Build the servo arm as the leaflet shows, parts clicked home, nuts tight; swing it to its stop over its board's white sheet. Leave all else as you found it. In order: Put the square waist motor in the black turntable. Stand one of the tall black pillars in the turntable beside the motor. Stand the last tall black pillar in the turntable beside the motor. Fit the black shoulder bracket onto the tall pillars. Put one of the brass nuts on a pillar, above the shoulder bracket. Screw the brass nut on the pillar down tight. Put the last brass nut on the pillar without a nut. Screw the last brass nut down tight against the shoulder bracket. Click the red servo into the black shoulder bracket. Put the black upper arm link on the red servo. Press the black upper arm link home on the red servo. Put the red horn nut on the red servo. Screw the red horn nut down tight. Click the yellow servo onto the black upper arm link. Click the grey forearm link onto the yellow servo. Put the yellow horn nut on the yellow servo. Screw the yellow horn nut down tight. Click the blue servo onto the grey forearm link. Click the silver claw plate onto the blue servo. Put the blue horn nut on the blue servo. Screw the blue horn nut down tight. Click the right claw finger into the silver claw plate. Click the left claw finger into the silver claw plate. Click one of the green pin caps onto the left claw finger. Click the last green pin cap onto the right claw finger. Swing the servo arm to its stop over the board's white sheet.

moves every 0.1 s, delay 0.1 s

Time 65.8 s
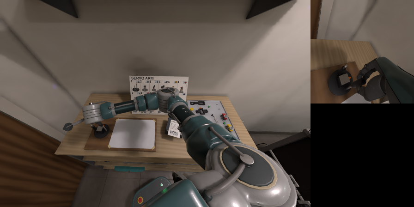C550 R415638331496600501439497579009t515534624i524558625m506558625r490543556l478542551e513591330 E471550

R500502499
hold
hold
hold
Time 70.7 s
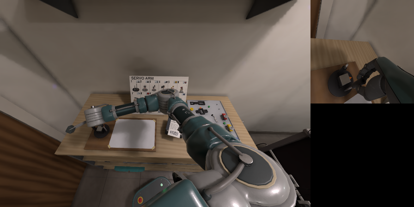C550 R415642331495600503439494579010t515534624i524558625m506559625r490543556l478542551e514592329 E471550

Rt502506498i498494498
Ri499494498
R500499498t501506498
hold
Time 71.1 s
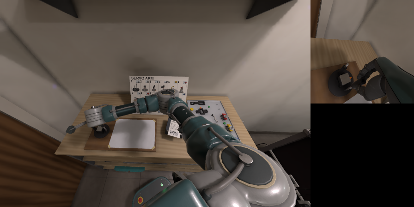C550 R415642331495600503439494579010t515534624i523559625m506559625r490543556l478542551e514592329 E471550

hold
R500506498
R500514498
R500521498
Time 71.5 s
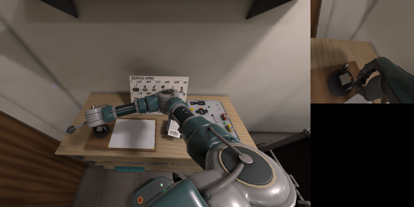C550 R415644331495600504439494579010t515534624i523558625m506559625r490543556l478542551e514594328 E471550

R499525498
R500525497t502508498m500498499e499509495
R500522497500499500500t502509498i499493498m500497499e499506496
R500517497
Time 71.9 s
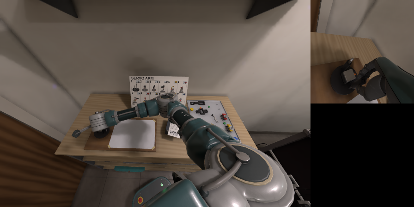C550 R415653331495600504440494579010t515534624i524559625m506560625r490543556l478542551e514597326 E471550

R500513498
R499507498i498492497m500496498
hold
hold
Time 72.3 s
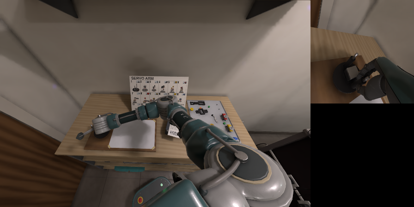C550 R415659331495600503439494579009t515535624i524559626m506560625r490543556l478542551e514599325 E471550

hold
Rt501504499i499496499m500498500
Rt501500500i501500500m500500501
Rt500499500i500501500m500501500
Rt500498500i500502500m500502499
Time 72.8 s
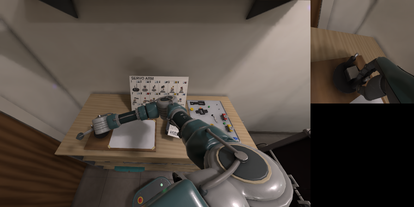C550 R415659331495600503439494579011t514534624i524559626m506560626r490543556l478542551e514599325 E471550

R500500498t500498500i499502500m500502499
Rt500497500i500503500m500502500
Rt501492500i500510500m500508500r500499504l500498502
Rm500509500l500499503
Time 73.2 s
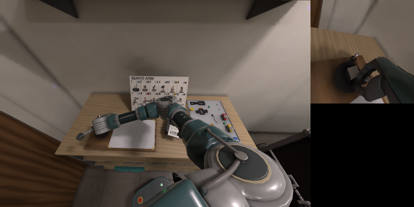C550 R415659331495600503439494579016t514532624i523561626m506563625r490543556l478542551e514600325 E471550

Ri500506500m500506500r500498507l501498506
Rm500501500
Rr500500504l500500503
Rr500500502l500500502
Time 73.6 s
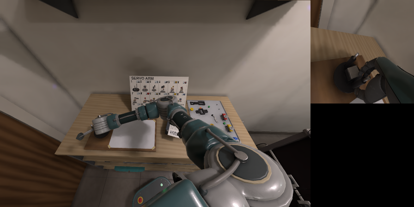C550 R415659331495600503439494579030t515525624i524570626m506571625r490541562l479540556e514600325 E471550

R499495499r500500502l500500502
R499487499l501499502
R500478499
R500471499r500499501
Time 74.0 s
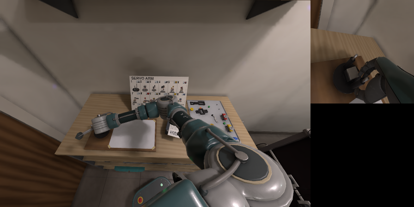C550 R415655331495600503439494579030t515525624i524570626m506570625r490541565l479539559e514598326 E471550

R500469498e499485508
R500471498e498485507
R500479499e498489505
R499490499
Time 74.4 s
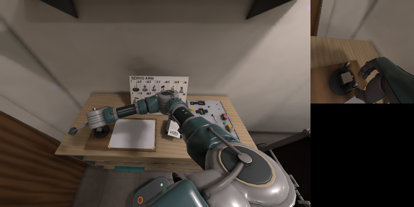C550 R415644331495600503439494579030t515525624i524570626m506570625r490540566l479539559e514593329 E471550

hold
hold
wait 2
B501501500
B505508500
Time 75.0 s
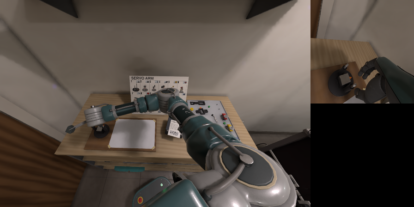C550 R415641331495600503439494579030t515525624i524570626m506570625r490540566l479539559e514591329 E471550

B513521500
B522534499
R495501498 B527540499
B526539500
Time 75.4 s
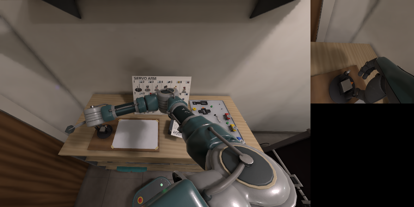C550 R413641331495600503439494579030t515525624i524570626m506570625r490540566l479539559e511592329 E471550

B520531500
B511517499
hold
hold
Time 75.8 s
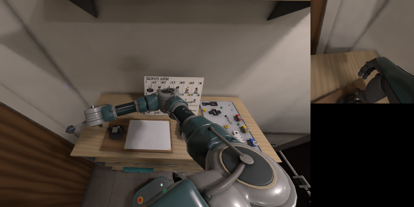C550 R416641330496600503439495579030t515525624i524570626m506570625r490540566l479539559e516591329 E471550

hold
hold
hold
hold
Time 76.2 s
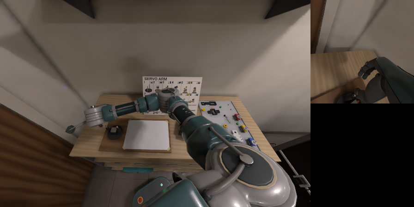C550 R415641331495600503439494579030t515525624i524570626m506570625r490540566l479539559e513591329 E471550

hold
hold
hold
hold
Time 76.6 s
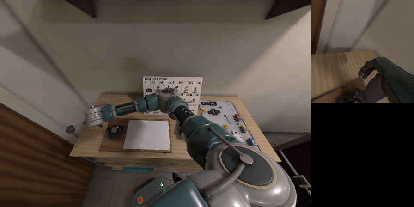C550 R415641331495600503439494579030t515525624i524570626m506570625r490540566l479539559e514591329 E471550

R515500499500501500500t500497500i500502500m500502500
R531500499500503500500
R544500500500504500500
R550501500500504499500e543498505
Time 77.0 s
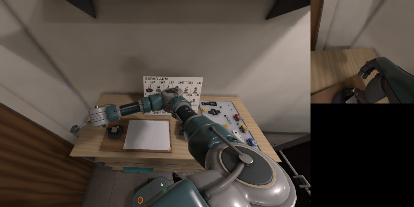C550 R422641331495600503441494580033t515523624i524571626m506571625r490540566l479539559e520592330 E471550

R552501501500504499500e547495504
R552502502499504499500e549495501
R553502503499504499500e551495497
R554502504500504499500e552493494
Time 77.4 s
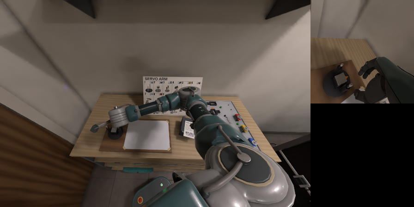C550 R444642332495600504446495584035t515522624i524572626m506572625r490540566l479539559e540591332 E471550

R553502504500504499500e552490491
R553502505499504499500e552486488
R553501506499505499500
R553502506499505499500
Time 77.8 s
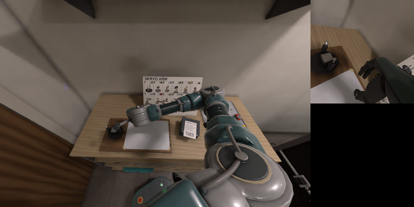C550 R467642335496600504451495587035t515522624i524572626m506572625r490540566l479539559e563587328 E471550

R552502506500504499500
R552502507500504500500
R552502508500504500500
R552502508500504499500
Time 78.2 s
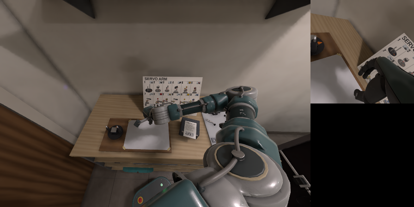C550 R491643338497600503457496590035t515522624i524572626m506572625r490540566l479539559e584579318 E471550

R552502509499504499500
R552503509499505500500
R552503510500505500500
R552503510500504499500
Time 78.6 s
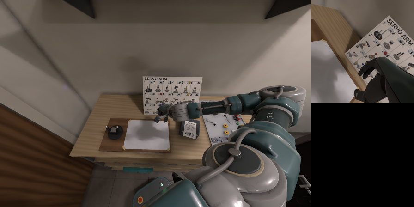C550 R514645343498600503463497593035t515522624i524572626m506572625r490540566l479539559e600566305 E471550

R553504510500504499500
R552504511499504500500
R552504511499504500500e512479474
R552504511500505500500e510482476
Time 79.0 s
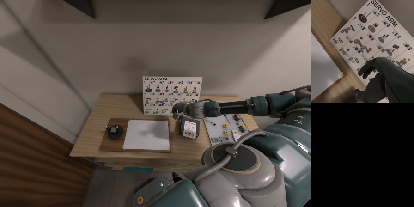C550 R537646348498600502468497595035t515522624i524572626m506572625r490540566l479539559e608554293 E471550

R552504512500505499500e507484481
R551505512499504499500e505487485
R550505513500504500500e502488491
R551505514500504500500e500490496
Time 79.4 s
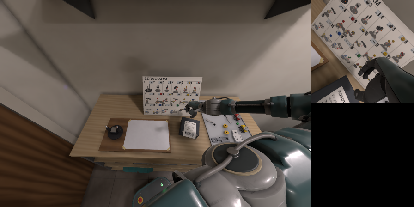C550 R560648353499600501475499597035t515522624i524572626m506572625r490540566l479539559e611548284 E471550

R551505514499504499500
R550505515500504499500
R550507515500504500500
R550508515500505500500
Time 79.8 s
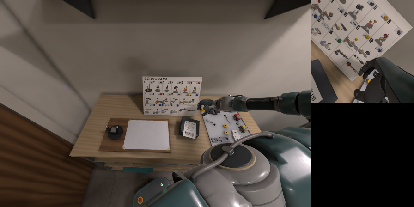C550 R583651360499600501480499598035t515522624i524572626m506572625r490540566l479539559e611543284 E471550

R549509515500505500500
R547509515500504499500
R546511516500504499500
R546513516500504500500
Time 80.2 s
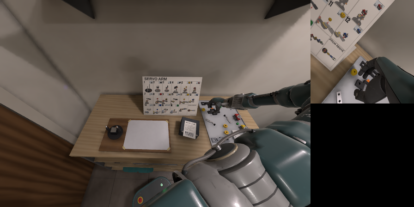C550 R604654368499600500486499599035t515522624i524572626m506572625r490540566l479539559e606542292 E471550

R542516514499503500500
R535518511499503499500
R523520506
R512519502
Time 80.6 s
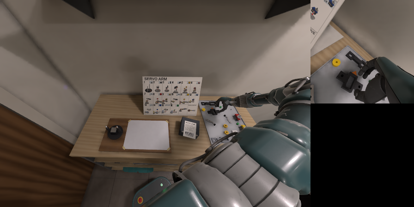C550 R622661375499600499491500600035t515522624i524572626m506572625r490540566l479539559e604554299 E471550

R504512499
R500504498
hold
hold
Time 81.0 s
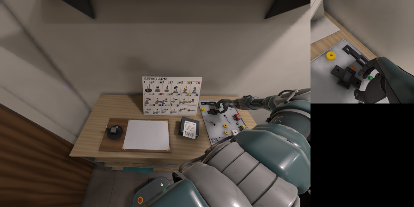C550 R625667376499600500492500600035t515522624i524572626m506572625r490540566l479539559e605563297 E471550

hold
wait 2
R498497497
hold
R499498497
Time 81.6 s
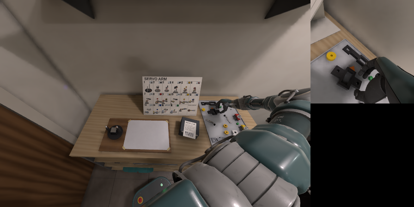C550 R625667376499600500492500600035t515522624i524572626m506572625r490540566l479539559e605563297 E471550

hold
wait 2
R499498498501501500500
R498497500
R497496501501501500500
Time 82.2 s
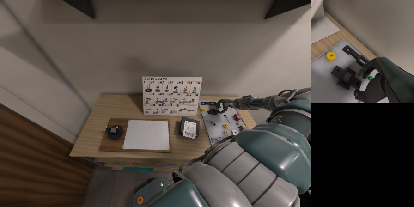C550 R625667376499600500492500600035t515522624i524572626m506572625r490540566l479539559e605563297 E471550

R496495503502501500500
R496494504503501500500
R495494506504501501500
R494493507504501501500
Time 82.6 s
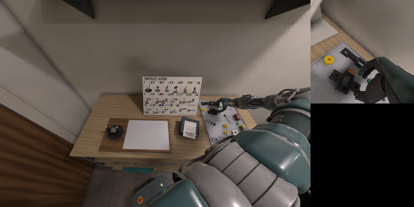C550 R624665379499600503494497600035t515522624i524572626m506572625r490540566l479539559e605562298 E471550

R494492508504502500500
R494491509504503500500
R494490509505503501500
R494489510505503501500
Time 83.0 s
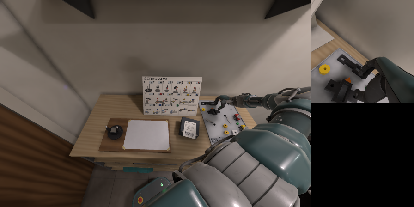C550 R622663384498600508497491600035t515522624i524572626m506572625r490540566l479539559e605562298 E471550

R493489510505503500500
R493488510505504500500
R494487510505505501500
R494487510505505501500
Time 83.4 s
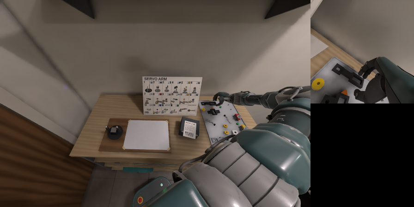C550 R620659389498599516502484599035t515522624i524572626m506572625r490540566l479539559e605561298 E471550

R495486510504505500500
R495485509504506500500
R495485508504506500500
R496485506503506500500
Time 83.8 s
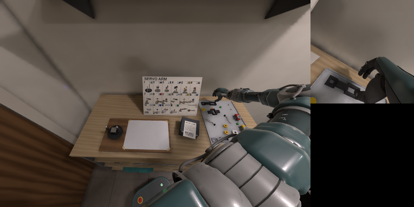C550 R618653395498598521510479597035t515522624i524572626m506572625r490540566l479539559e605559298 E471550

R497485505502507499500
R497484504502507499500
R497485502501507499500
R497487500500507500500e502495499
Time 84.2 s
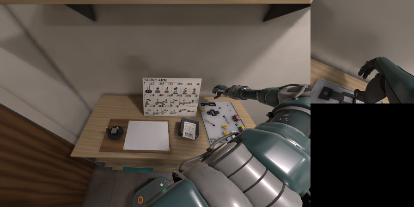C550 R617651400501597524521477595035t515522624i524572626m506572625r490540566l479539559e604561298 E471550

R495488498499506500500e507510488
R495487497498506501500e509513486
R493481495496507501500
R492475492494508502500
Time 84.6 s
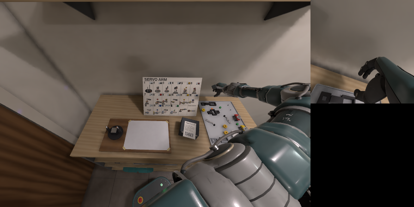C550 R617644401503597524527477593035t515522624i524572626m506572625r490540566l479539559e605558297 E471550

R492476488492508503500
R494477485491506503500e510508481
R500478483490504502500e510510479
R507478481491501501500
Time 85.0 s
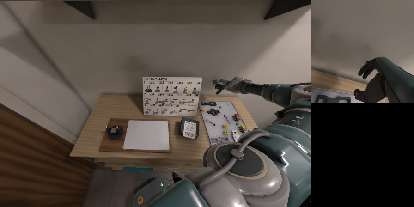C550 R618638400505598520532480592035t515522624i524572626m506572625r490540566l479539559e607557294 E471550

R515479480493498499500
R520484483496497497500
R521489484497496496500
R520494483497496497500
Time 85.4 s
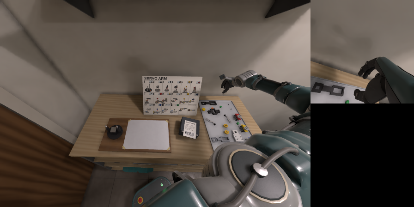C550 R624630392506599510531489594035t515522624i524572626m506572625r490540566l479539559e611557286 E471550

R517498483497495498500
R513501483497494499500
R508504483497494500500
R504507485497493500500
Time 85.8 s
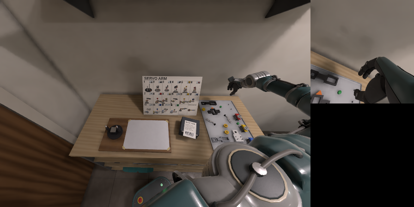C550 R632629385508600505523493597035t515522624i524572626m506572625r490540566l479539559e613556281 E471550

R500509487497493501500
R497511489498493502500
R495510491499492502500
R493510492499492502500e500557484
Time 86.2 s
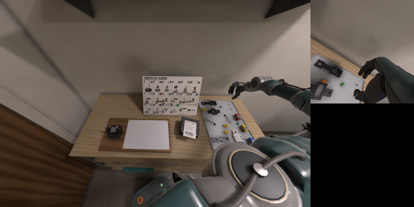C550 R633634380506600502513497599035t515522624i524572626m506572625r490540566l479539559e614556278 E471550

R491510494499493502500e490600480
R488509495499492503500e487588487
R480519496499491504500e483576496
R474527500499490504500e483565503
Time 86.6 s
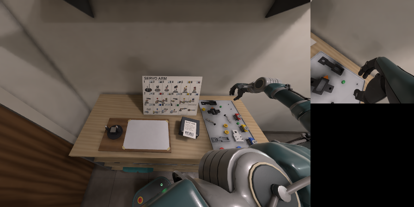C550 R634634376505600502506497600035t515522624i524572626m506572625r490540566l479539559e614570272 E471550

R475521503499491503500e485546507
R485508502500494502500
R493501499501497501500
R496500498501498501500
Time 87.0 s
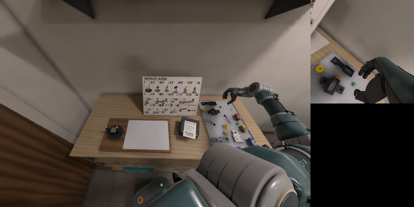C550 R626643376501600501494499600035t515522624i524572626m506572625r490540566l479539559e610588272 E471550

R498499499
hold
hold
hold
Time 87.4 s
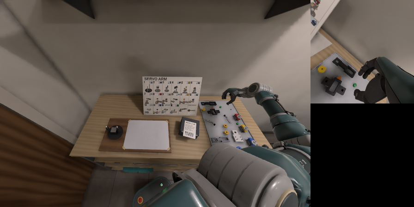C550 R626643376500600502492498600035t515522624i524572626m506572625r490540566l479539559e610588272 E471550

R499499499
hold
R499500500
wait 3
R498515498
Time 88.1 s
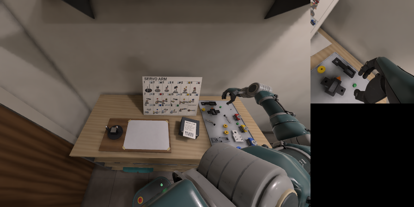C550 R626644377500600502493498600035t515522624i524572626m506572625r490540566l479539559e609588272 E471550

R498531498e494512507
R499539498499500500500e490518510
R499538499e489517511
R498534498
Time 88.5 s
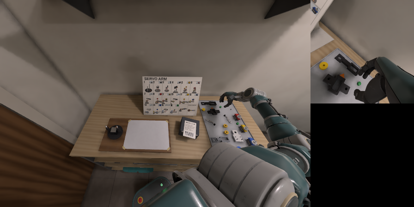C550 R626655376500600501492499600035t515522624i524572626m506572625r490540566l479539559e607592274 E471550

R499526497500500500500
R499514497
hold
hold
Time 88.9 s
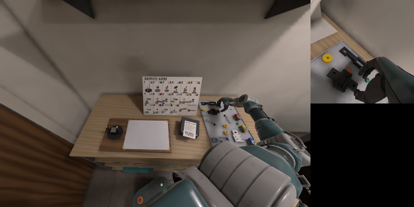C550 R625667376499600500492500600035t515522624i524572626m506572625r490540566l479539559e604597276 E471550

hold
hold
R498504497
R498509496499500500500
R498514496
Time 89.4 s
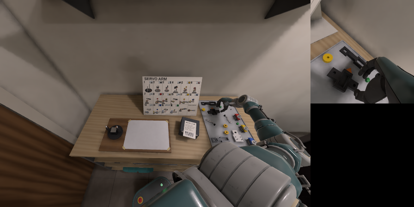C550 R625668376499600500492500600035t515522624i524572626m506572625r490540566l479539559e604598276 E471550

R499515498
R499514498
R499510499
R499506499
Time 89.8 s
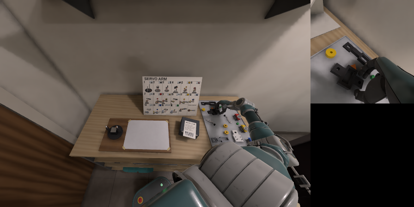C550 R625674375499600499492501600035t515522624i524572626m506572625r490540566l479539559e600603278 E471550

R499503498
Ri500502500m500501500
hold
Rt500503500i500498500m500498500
R499501498t500508500i500492500m500492500
R499500498t500511500i500489500m500489500
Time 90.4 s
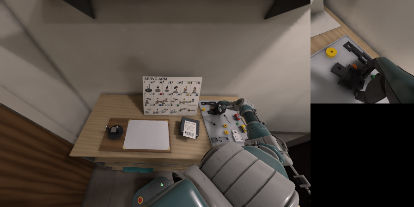C550 R625675376499600500492500600035t515522624i524571625m506571625r490540566l479539559e599605279 E471550

Rt500511500i500489500m500489500
R499500497t501505499i500498499m500498499
Rt502519494i499494497m500493496r500501498l500500498
R499500498t504531487i498488495m499487493r500500497l500500497
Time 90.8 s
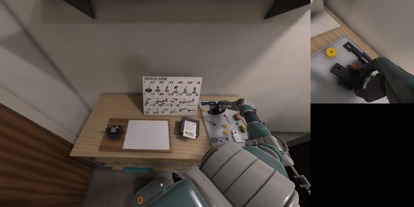C550 R625675375499600499492500600021t515528625i524563626m506563626r490540566l479539559e599605278 E471550

Rt504533486i497485495m499485493l501500497
Rt504532486i497483494m499483492r500500497l501500497
Rr500500497
Ri498482494l500500498
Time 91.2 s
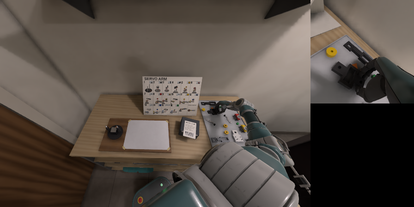C550 R625675375499600499492501600018t515531624i523564625m506564625r491540563l479539556e599605278 E471550

Rt503531486r500500497l500500498
R499497498
R498490498r499500497l500501498
R498484499
